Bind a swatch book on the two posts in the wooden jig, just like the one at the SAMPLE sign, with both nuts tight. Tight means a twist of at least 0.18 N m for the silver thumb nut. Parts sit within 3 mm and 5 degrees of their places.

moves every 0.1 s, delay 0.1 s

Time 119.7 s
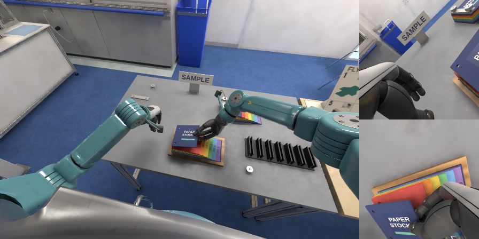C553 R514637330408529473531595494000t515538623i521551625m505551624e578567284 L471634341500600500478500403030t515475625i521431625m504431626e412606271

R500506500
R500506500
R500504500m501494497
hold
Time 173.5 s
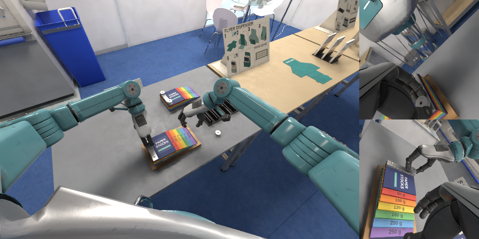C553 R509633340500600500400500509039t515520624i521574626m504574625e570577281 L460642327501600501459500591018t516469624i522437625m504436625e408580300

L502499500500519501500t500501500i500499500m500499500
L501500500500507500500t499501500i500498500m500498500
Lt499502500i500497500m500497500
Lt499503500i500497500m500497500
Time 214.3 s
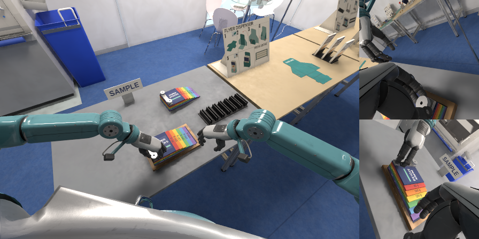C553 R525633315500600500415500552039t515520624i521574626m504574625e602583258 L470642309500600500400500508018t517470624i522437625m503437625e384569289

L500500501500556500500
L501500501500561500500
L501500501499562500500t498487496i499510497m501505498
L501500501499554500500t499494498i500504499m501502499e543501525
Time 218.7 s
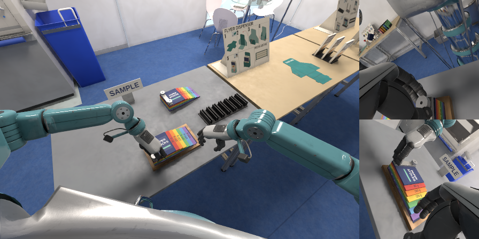C553 R525633315500600500415500552039t515520624i521574626m504574625e602583258 L470642309500600500419500559018t515470624i522437625m504436624e393574294

L501500501499554500500t500494499i499505499m500502500e542500526
L501499501500541500500t500501500i500499500m500499500
L501499501500516500500
L501500500500489501500t500501500i500498500m500498500
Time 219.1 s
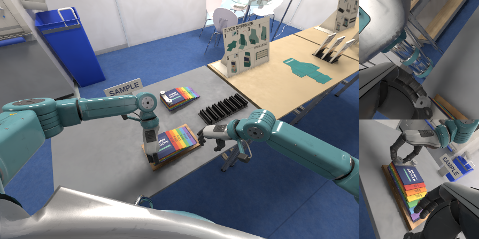C553 R525633315500600500415500552039t515520624i521574626m504574625e602583258 L470642310500600500481500598020t516471624i521436625m504436625e409575304

L500500500500466501500t499502500i500498500m500498500
L500500500500450500500m500497500
L500500500500441500500m500498500e455495472
L500500499501439500500m500499500
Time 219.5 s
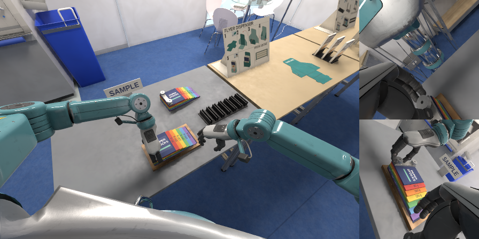C553 R525632315499600500415500552039t515520624i521574626m504574625e602583258 L470642310499600500444500583025t515473624i522433625m504433625e401575299

L500500499501443499500t500501500i500499500
L500500499500449498500
L501500500500452499500e479508469
L502500499500453499500e487522463
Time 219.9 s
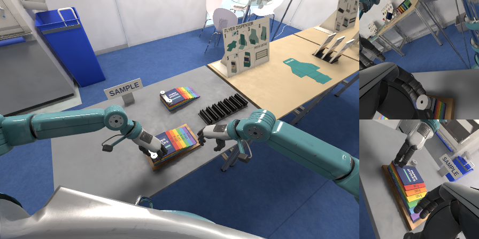C553 R525633315499600500415500552039t515520624i521574626m504574625e602583258 L470642310499600500401499514027t515474624i522432625m504432625e385572288

L501500499500453500500t500501500i500499500m500499500
L500500500501451500500e501529466
L501500501501446500500t500501500
L501500501501442500500t500496501i499505500m500504501
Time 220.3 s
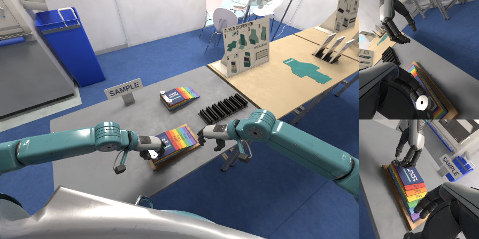C553 R525633315499600500415500552039t515520624i521574626m504574625e602583258 L471642309500600499414499448028t515474624i522431625m504432625e382582274

L500499502501439501500
L499499501501443501500t500495500i500505500
L500500500501455501500t500497499i500501499m500500499
L500501500501476501500t501491498i500504499m500501499
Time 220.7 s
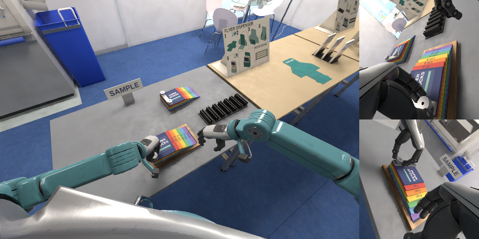C553 R525633315500600500415500552039t515520624i521574626m504574625e602583258 L471642310501600500481500402023t515473625i521435626m504435626e397602260

L500500500500503501500t503485495i499508497m500503498
L500500500500528501500t503481494i499511497m500505498e471479515
L500501501500548501500
L500501500500558501500t501482494i500512496m500503499
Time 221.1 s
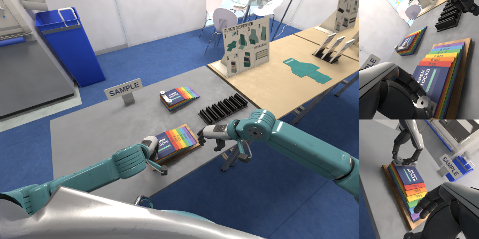C553 R525633315500600500415500552039t515520624i521574626m504574625e602583258 L471642310501600500484500401019t515471624i521436625m504437624e398602260

L500500500500560500500t501482495
L500500499499557500500
L499500500499552500500
L499500500499548499500
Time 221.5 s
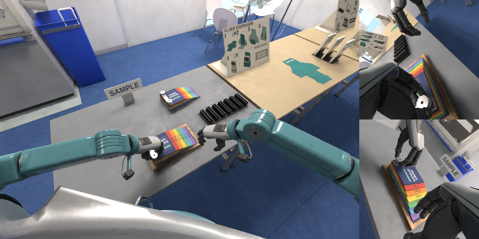C553 R525633315500600500415500552039t515520624i521574626m504574625e602583258 L471642309499600500416500445018t514470624i521437625m504438624e383583273

L499500501499546499500
L499500501500547500500
L500500500500549500500
L500500500499554500500
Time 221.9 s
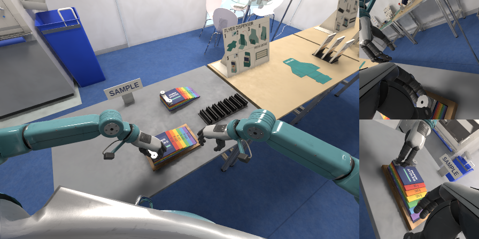C553 R525633315500600500415500552039t515520624i521574626m504574625e602583258 L470642310500600500401500510018t514469624i522436625m504437624e385576284

L500500500499559500500e538504533
L500500500500561500500
L500500500500559500500t501488496i499510497
L500500500500549501500t501496499i500503499m500501500
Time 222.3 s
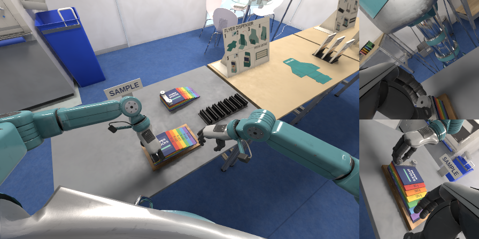C553 R525633315500600500415500552039t515520624i521574626m504574625e602583258 L470642310501600500440500580018t514469624i522436625m504437624e399578297

L500500500500536501500t500501500i500499500m500499500
L499500500500519501500t500501500i500498500m500498500
L499500500500507501500t500501500i500498500m500498500
Lt500502500i500498500m500497500
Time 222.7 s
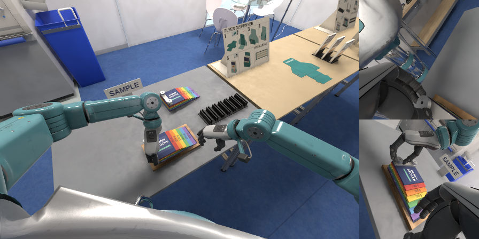C553 R525633315500600500415500552039t515520624i521574626m504574625e602583258 L470642310500600499490501599021t514471624i522434625m504436624e411578303

Lt500503500i500497500m500497500
Li500499500
L500500500500496500500t500503500i500499500
L500500500500485500500t501502500m500499501
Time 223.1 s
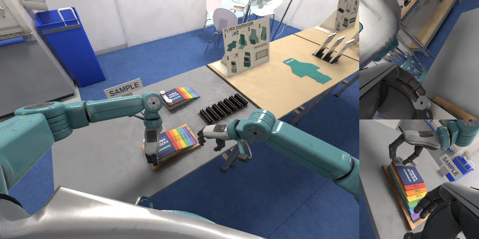C553 R525633315500600500415500552039t515520624i521574626m504574625e602583258 L470642310500600499491500600027t514474624i521431625m504433624e412578304

L500500500500471500500t501501500m500499501
L500500500501455499500m500498501e464498482
L500501499501444500500
L500500499500439500500
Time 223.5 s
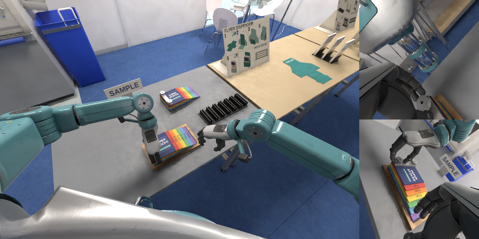C553 R525633315499600500415500552039t515520624i521574626m504574625e602583258 L470642310500600500453500588029t515475624i521431625m504432625e403578299

L500500500500440499500
L500499500500443499500
L501499499500446499500e475503466
L502499499501448499500e484519459
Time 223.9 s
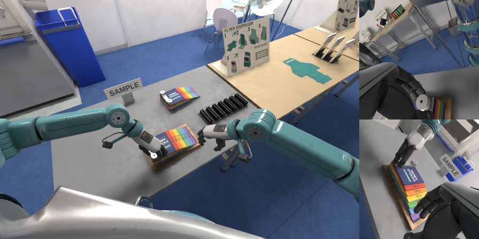C553 R525632315499600500415500552039t515520624i521574626m504574625e602583258 L470642310499600500402499522030t515475624i521431625m504431625e387576287

L501500499501450499500e493526459
L501500500501448499500
L501500501501444500500
L501500502501440500500t500495500i500504500m500505500
